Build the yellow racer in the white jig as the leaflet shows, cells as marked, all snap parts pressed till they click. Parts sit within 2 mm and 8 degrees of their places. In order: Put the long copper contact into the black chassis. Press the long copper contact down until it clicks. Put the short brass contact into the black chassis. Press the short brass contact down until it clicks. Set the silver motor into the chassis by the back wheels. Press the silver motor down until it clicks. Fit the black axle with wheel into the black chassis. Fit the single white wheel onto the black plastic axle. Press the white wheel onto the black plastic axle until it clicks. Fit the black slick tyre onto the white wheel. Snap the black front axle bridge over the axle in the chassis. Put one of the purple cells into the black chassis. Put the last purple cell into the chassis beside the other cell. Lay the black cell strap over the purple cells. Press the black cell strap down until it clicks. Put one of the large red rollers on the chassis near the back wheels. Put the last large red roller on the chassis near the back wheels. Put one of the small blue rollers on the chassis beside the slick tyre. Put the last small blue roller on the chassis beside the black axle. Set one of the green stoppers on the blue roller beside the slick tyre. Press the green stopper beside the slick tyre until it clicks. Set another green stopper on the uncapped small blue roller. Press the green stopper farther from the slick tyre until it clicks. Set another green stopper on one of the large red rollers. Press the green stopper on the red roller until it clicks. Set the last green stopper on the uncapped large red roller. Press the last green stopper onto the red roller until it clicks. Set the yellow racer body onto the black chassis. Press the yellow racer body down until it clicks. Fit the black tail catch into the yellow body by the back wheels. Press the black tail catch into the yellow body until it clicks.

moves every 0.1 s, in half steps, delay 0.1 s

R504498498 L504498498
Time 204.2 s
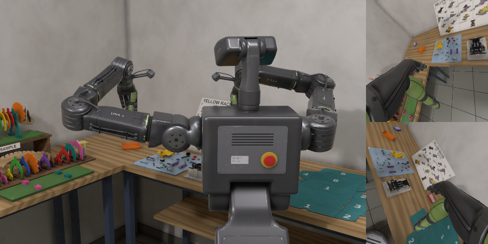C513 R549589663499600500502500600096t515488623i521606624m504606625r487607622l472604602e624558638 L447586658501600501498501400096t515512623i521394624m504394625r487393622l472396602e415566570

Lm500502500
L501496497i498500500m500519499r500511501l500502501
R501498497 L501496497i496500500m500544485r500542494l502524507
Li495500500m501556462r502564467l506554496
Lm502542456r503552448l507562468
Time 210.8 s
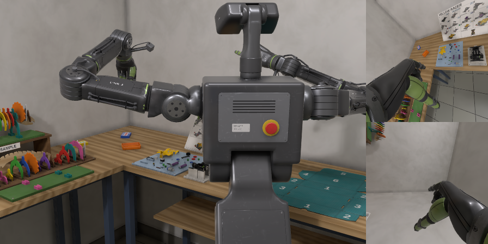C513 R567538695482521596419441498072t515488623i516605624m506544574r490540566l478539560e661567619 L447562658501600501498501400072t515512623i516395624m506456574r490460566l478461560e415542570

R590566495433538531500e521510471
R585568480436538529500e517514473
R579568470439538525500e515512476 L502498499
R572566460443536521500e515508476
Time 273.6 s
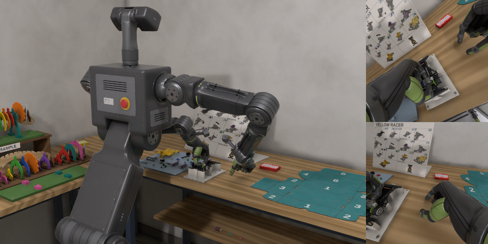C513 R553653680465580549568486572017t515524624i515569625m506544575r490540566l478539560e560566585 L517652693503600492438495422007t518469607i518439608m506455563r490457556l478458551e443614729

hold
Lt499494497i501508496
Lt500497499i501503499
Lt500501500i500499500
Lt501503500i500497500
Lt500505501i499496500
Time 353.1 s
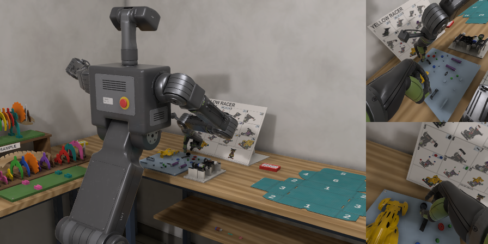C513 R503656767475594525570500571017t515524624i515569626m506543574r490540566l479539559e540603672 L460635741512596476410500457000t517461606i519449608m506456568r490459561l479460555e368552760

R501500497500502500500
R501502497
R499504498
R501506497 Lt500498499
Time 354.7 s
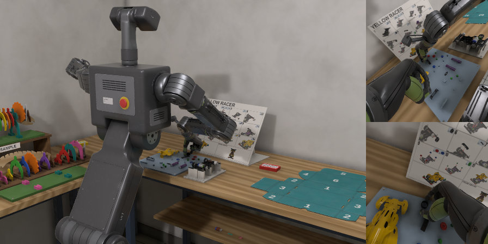C513 R503660767475594525571500570017t515524624i515569626m506543574r490540566l479539559e538605672 L460635741512596476410501457000t517461606i519449608m506456568r490459561l479460555e368552760

Li501503499
hold
hold
Li500501499
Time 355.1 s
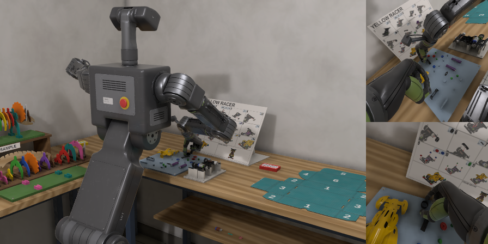C513 R503660767476594525571500570017t515524624i515569626m506543574r490540566l479539559e538605672 L460635741512596476410500457000t517461606i520450608m506456568r490459561l479460555e368552760

Rt500505500i500494500
hold
R499496498t500505500i500494500
Rt499505500i500493500
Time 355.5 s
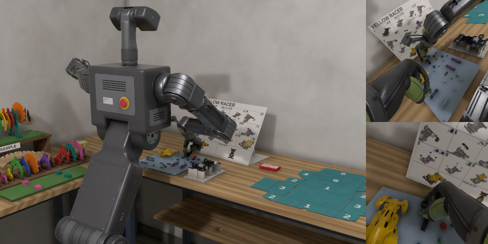C513 R503660767476594525571500570013t515527624i515566626m506543574r490540566l479539559e538605672 L460635741512596476410500457000t517461606i520449608m506456568r490459561l479460555e368552760

Rt500504500i501493500
Rt500502500i500496499
R501498497t501507498i501492497m500500499r500500499l500500499
Rt502512496i502488495m500500497r500500497l501500497
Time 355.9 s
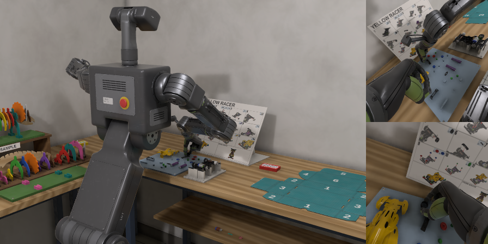C513 R503659767476594525571500570009t515528625i516562627m506543574r490540566l479539559e538605672 L460635741512596476410500457000t517461606i520449608m506456568r490459561l479460555e368552760

Rt502514496i502488496 Li500502499
Rt501515496i502487496m500500497r500500497
Rt501515496m500500497r500500497l501500498
Rm500500497l500500498
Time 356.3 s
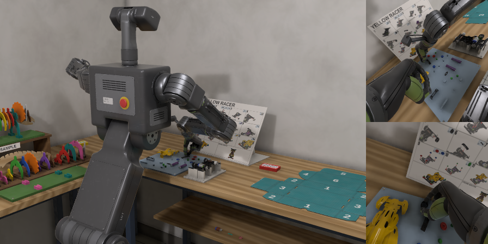C513 R503659767476594525571500570008t515529624i516561626m506543571r490540563l479539557e538605672 L460635741512596476410500457000t517461606i519449608m506456568r490459561l479460555e368552760

Rm500500497r500500497l500500498
Rt502514496m500500497r500500497l500500498
hold
Rm500500497r500501497l500501498
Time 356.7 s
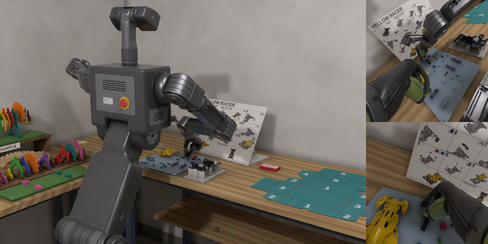C513 R503659767476594525571500570008t515530624i515561626m506544568r490540560l479539554e538605672 L460635741512596476410500457000t517461606i519449608m506457568r490459561l479460555e368552760

hold
Ri502486495m500500497l500501498
hold
Rm500501498r499501499l500501499
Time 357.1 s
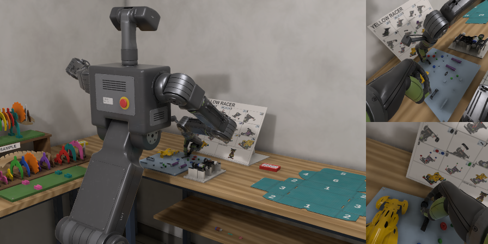C513 R503659767476594525571500570008t515530624i515561626m506544565r491541557l479540552e538605672 L460635741512596476410500457000t517461606i519449608m506457568r490459561l479460555e368552760

R501490497
R500478496
R509464482495510507500i502486496r500502499
R523456463485522519500
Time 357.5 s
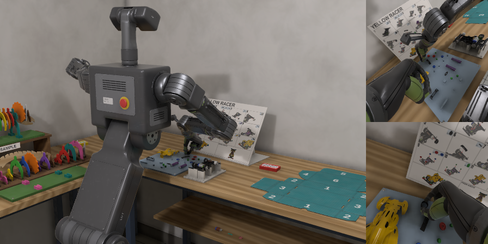C513 R503657767476594525571500570008t515530624i515561626m506545563r490542556l478541551e539604672 L460635741512596476410500457000t517461606i519449608m506457568r490459561l479460555e368552760

R536460445479534529500
R543472432474542536500e534494466
R544482425471544540500e533496460 L519500488
R546482424471546540500e532498454 L540504477e537532519
